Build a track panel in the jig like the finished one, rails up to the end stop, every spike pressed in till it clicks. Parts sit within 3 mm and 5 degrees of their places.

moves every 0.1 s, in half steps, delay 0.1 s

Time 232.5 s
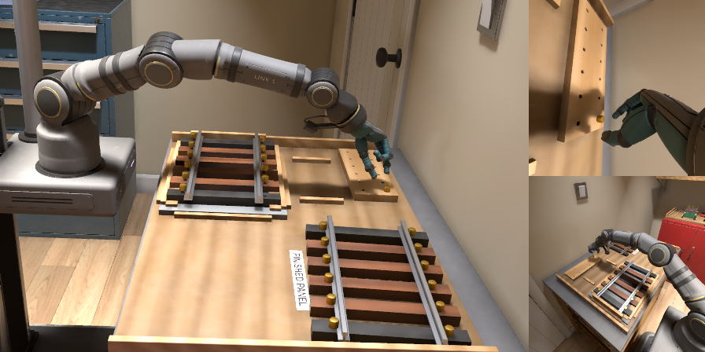C525 R569628538530586460579500561015t512520605i513559605m505537562e458580546

R518532503
hold
hold
hold
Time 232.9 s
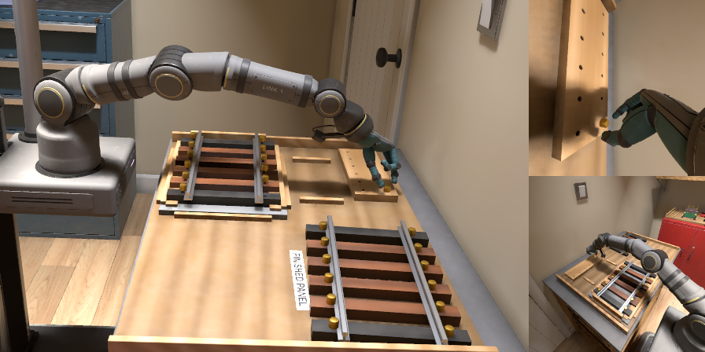C525 R572632538530586458581500559015t512520605i513559605m505537562e460584548

hold
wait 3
R500510500t501506500i500495500
R501518502
R501520502t500506500i500495500
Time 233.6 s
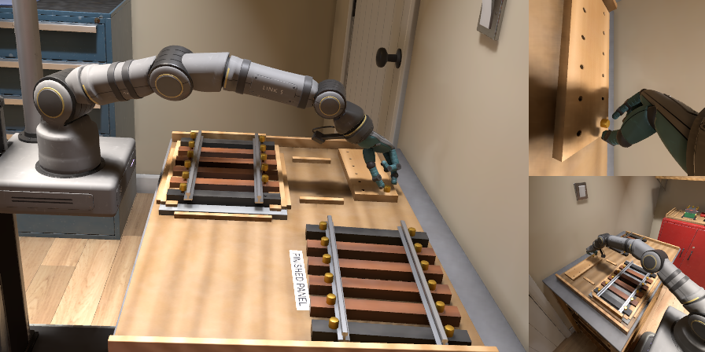C525 R572633538530586458581500559010t513523605i513556605m505537562e460585548

Rt500506500i500495500
Rt500505500i500495500
Rt500505500i500495500
Rt500501499i500494500
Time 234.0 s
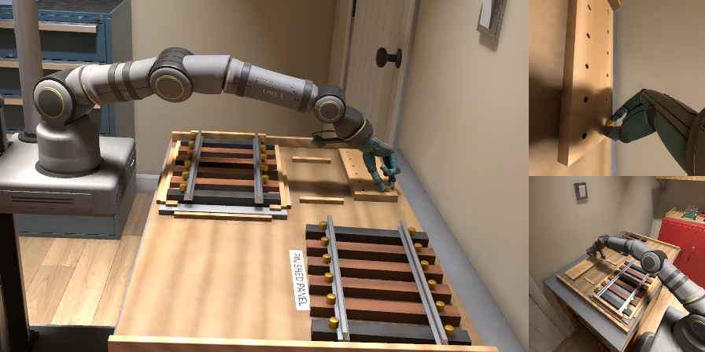C525 R572635538530586458581500559004t512527605i513551606m505537562e460585548

Rt501505498i501496498
Rt501511497i501491497m500500498
R499498498t502516495i502487495m500500497
R499484498i502487495
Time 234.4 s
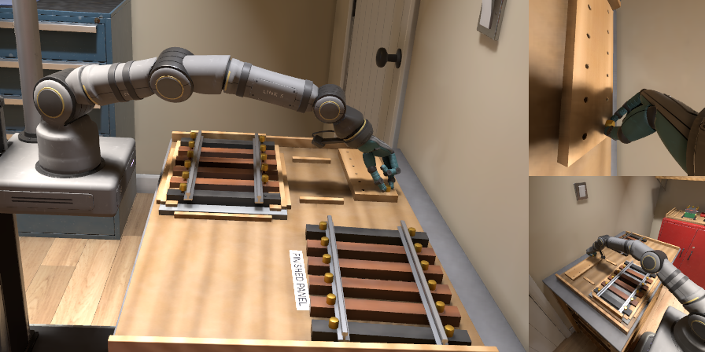C525 R572635538530586458581500559002t512529605i513550605m505537561e460585548

R498466497t501510497i501491497m500500497
R484440493500494500500t501506498i501494498m500500497
R465424486500486500500
R430428475500474500500m500500497
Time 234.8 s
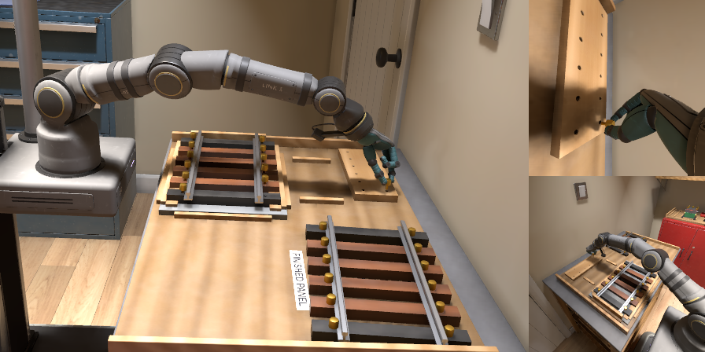C525 R570628537531586459579500561002t513529605i513551605m506537557e458580547

R400444464501462502500
R377466459501454502500t501507498i501493498m500500498
R366482456500448500500t501509497i502492497m500501498
R365492457500448500500t501510497i502490497
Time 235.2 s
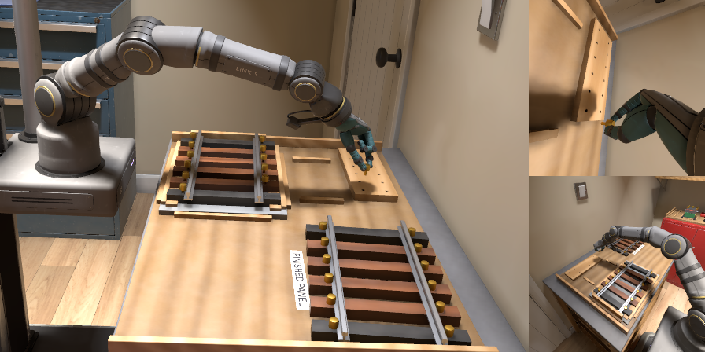C525 R553621531539586467564500577002t513529604i513551605m506537555e443566533

R365496457500446500500t501512496i502489496m500501498
R366496456500446500500t501513496i501488496
R365498454503446501500t501514495i501487495
R367500453503448501500
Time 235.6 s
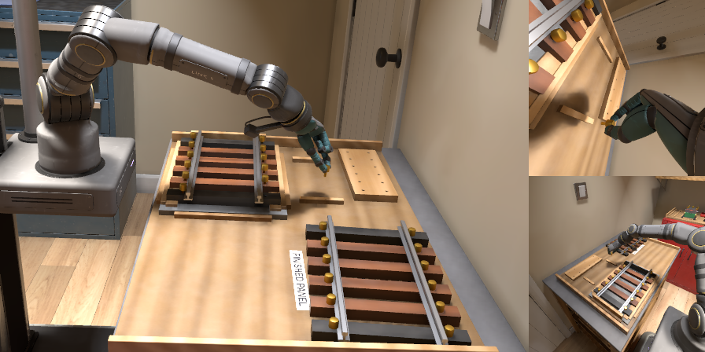C525 R532620525547586479539501592002t512529604i513550605m506538553e426563521

R371506456503450501500
R385514459501454502500
R402520464501460502500
R433526476500472500500
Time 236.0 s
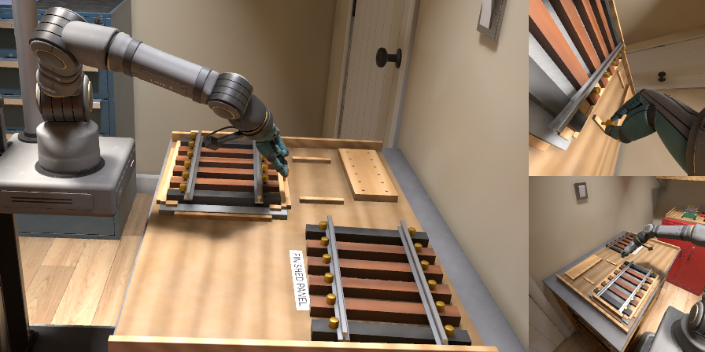C525 R513622519551586492515500599002t512529604i513550605m506538553e414564515

R461530487
R482522494t502511497i502488496
R494514499501498502500t501507498i501492498
Rt501506498i501494498
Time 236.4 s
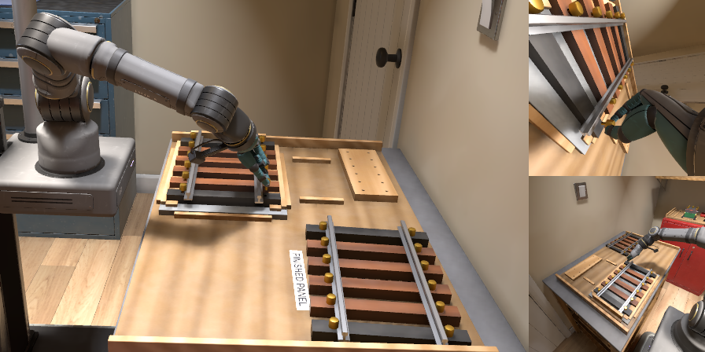C525 R507626517551586496508500600003t512529604i513551605m506538553e411565513

Rt501506498m500499501
hold
hold
hold
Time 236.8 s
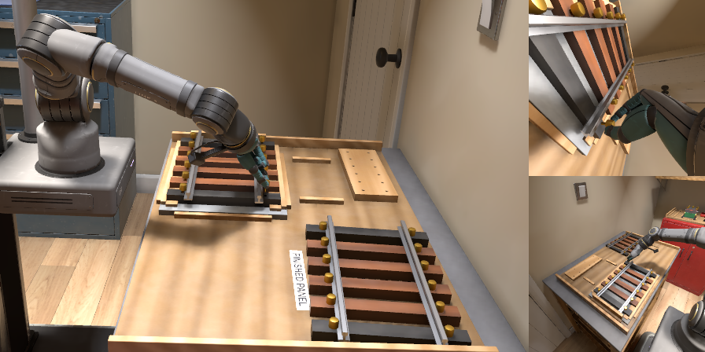C525 R508626517551586496508500600003t512529604i513551605m506537554e411566513

R499506498506500501500t501509498i501491498
R499512498508500502500i501491497m500500499
R501516497508500502500
R503514501t501510497m500501499
R503510501
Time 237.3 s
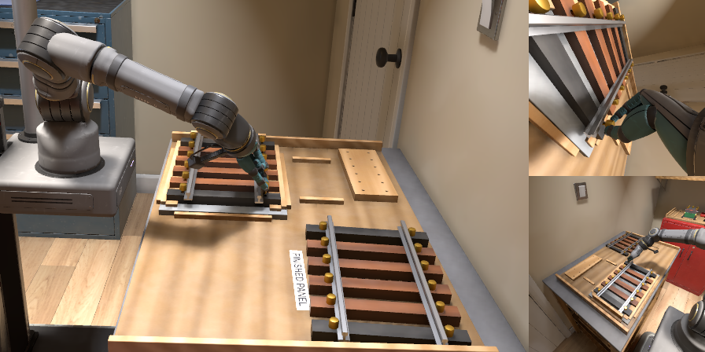C525 R507628517550586500508496600002t512528605i513550605m506537553e412568511

R502508499
R502510499
R501510497
R500512500t502511496i502489496
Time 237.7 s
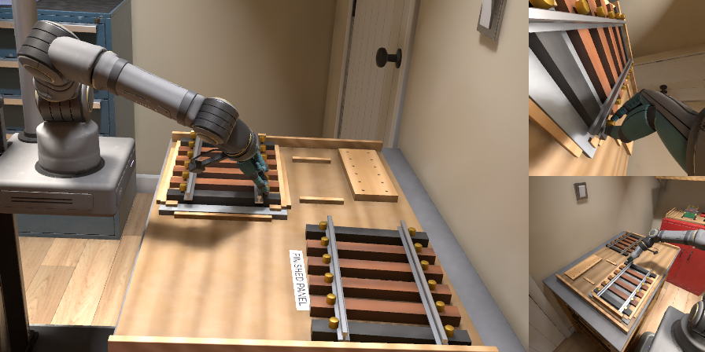C525 R508629517550586500508496600002t512529604i513551605m506538553e412568511

R500512500t502513495i502487495
Rt503515495i503484494
Rt503517494i503483493
Rt504518493i503481492
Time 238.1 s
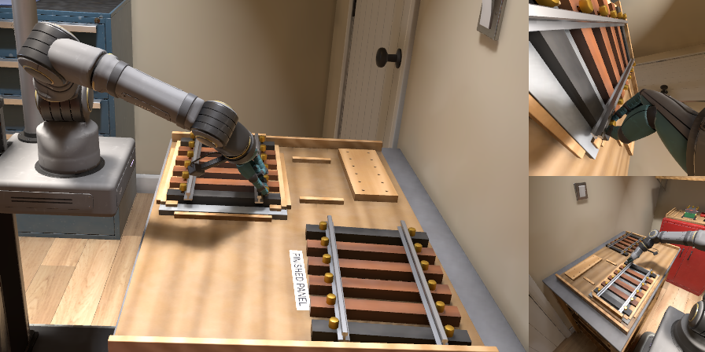C525 R507630517550586500508496600002t511530604i513550605m506538553e412569511

Rt504519493
Ri502480492
Rt505518493i498480491
hold
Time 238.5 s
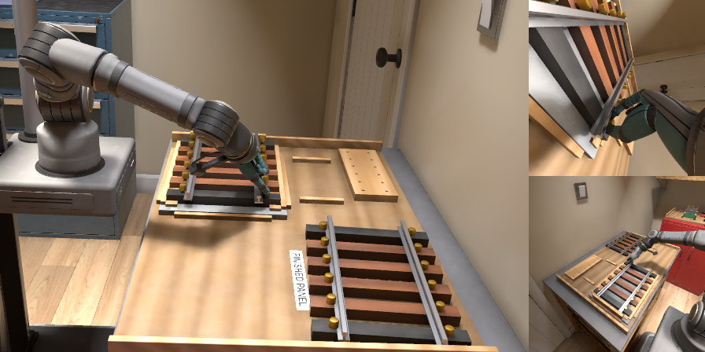C525 R508630517550586500508496600001t511530604i519549605m506538553e412569511

Rt506519492
Rt506514495i501486494
R502502499500500500500t502505499i502495499
Rt500501500i503500500
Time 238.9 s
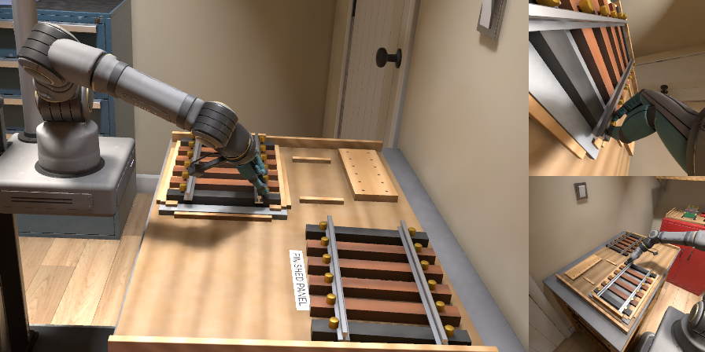C525 R507630517550586500508496600002t510529604i514550605m506538553e412569511

R502500499t500499500i502501500
Rt500499500i502501500
R502494499t500498500i501502500
R500488500t501493500i501506500m500499502
R500474500t502492500i499509500m500499505
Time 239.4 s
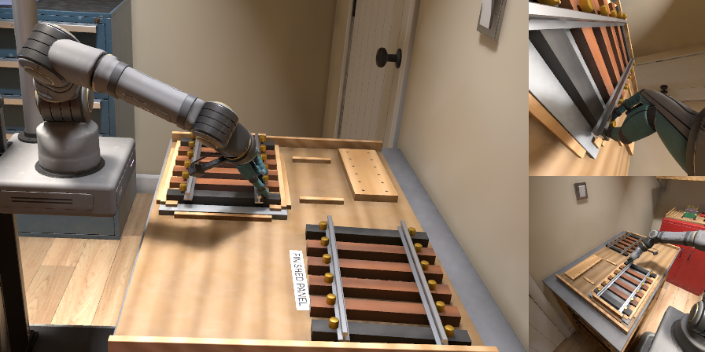C525 R508630516550586500508496600005t510527604i517553606m506538553e412569511

R500464500i497509500
R501462502i497503500m500500505
R501468502i497499500m500500505
R501478502
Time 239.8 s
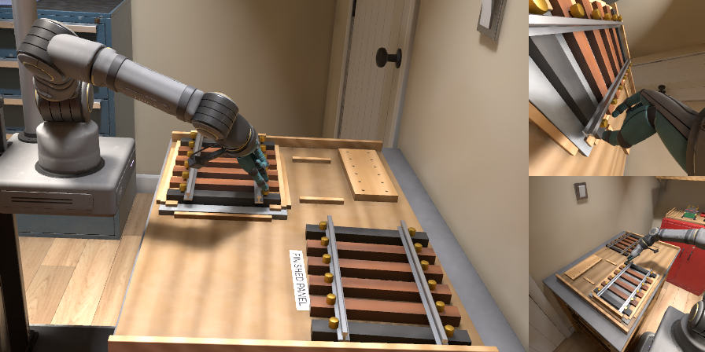C525 R507625517550586500508496600016t512520604i514561606m506537559e412567512

Rt501500500
R502496499
hold
hold
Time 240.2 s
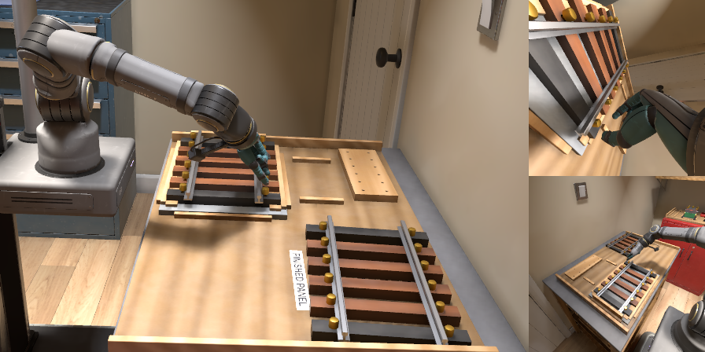C525 R508623517550586500508496600015t513520604i513559606m506537562e412566513

R500500500
hold
Ri500501500
Rt515507500i500509500m499498506
Rt535523492i502534496m498511530
Rt543540479i506550485m496550543
Rt530551466i507549478m498588521
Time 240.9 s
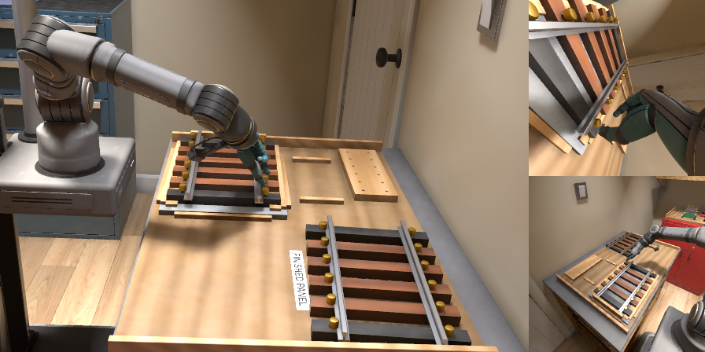C525 R507623517550586500508496600015t535531603i513578605m504538579e411566513

Rt503550463i507529482m500579499
Rt489535473i505513489
Rt488517487i503503497m501514490
Rt494502500i498491509m500495504
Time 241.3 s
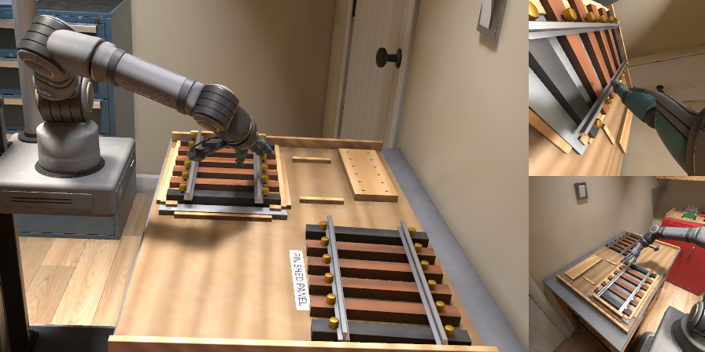C525 R507623517550586500508496600023t552584564i521617585m503622592e411566513

Rt497488509i492464521m499461515
Rt492475512i493438521m500424499
Rt482465507i496434511m502425472
Rt474462497i499459501m503451458
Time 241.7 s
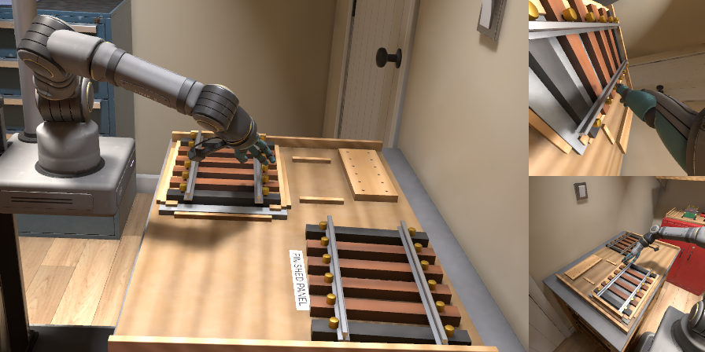C525 R507623517550586500508496600000t543572573i514572608m502568602e411566513

Rt480474494
Rt487483497i500494498
Rt493493497i500497499m500499496
Rt497497500
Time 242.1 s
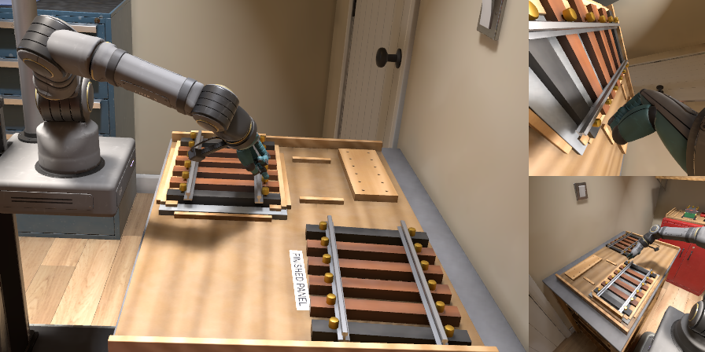C525 R507623517550586500508496600000t521540569i514543606m505537564e411566513

R502498499503502505500t498499499
R503498498506504513500t499499499
R505498497512506523500
R506498499515508531500
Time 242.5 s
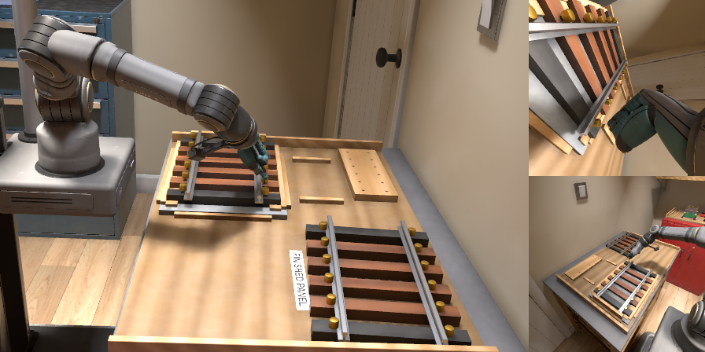C525 R508623516547588501509494599000t518537568i514540605m505537563e414567513

R508498497521510537500
R507498496522510538500
R507498496524512539500
R507498496524512539500
